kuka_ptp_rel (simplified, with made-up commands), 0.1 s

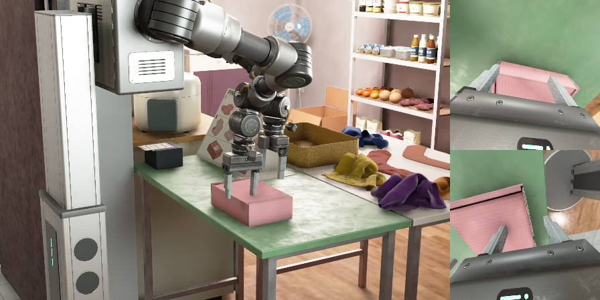R joints 71 -2 -118 86 -62 -14 89, 385 -13 83, -6 0 -100, -100 0 6, 75. L joints 77 -1 -121 59 -58 6 -26, 548 73 106, -5 0 -100, 0 -100 0, 100. Torso joints 890. Base. Camera -597 -1702 707, 47 85 -24, 88 -48 0

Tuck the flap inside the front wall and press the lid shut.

R: GRIP(74.7)
